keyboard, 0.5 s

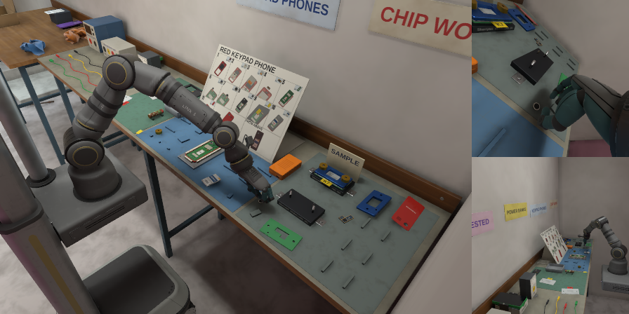R 76 677 646, 7 99 8, 70 0 -72, 12, tips 14 22 91, 14 57 91, 5 37 62. Base. Camera 704, 1 63 78, 100 -1 0

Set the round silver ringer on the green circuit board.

> d3 f8 w4
